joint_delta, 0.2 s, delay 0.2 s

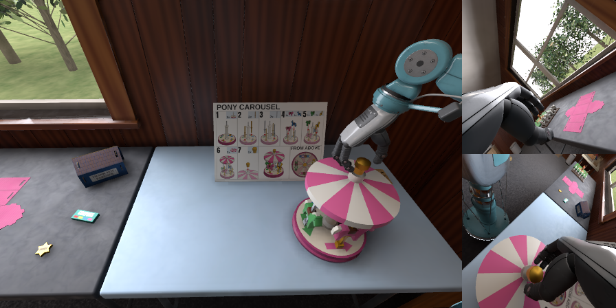R joints 62 88 -47 110 101 -89 -41, 354 -447 300, -18 -37 -91, 42 81 -41, 42, tips 15 18 124, 22 75 126, 4 75 125. L joints 33 104 -73 140 -28 -72 126, 388 484 257, 57 31 -76, -67 -36 -65, 38, tips 15 -20 125, 21 -74 126, 4 -74 126. Torso joints 337. Base. Head -22 41. Camera 136 -31 641, 70 -28 -66, -37 -93 0

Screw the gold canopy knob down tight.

R595466411488536389017500t500500500i500500500m500500500 L499499499499499499500500t500500500i500500500m500500500 B500500500
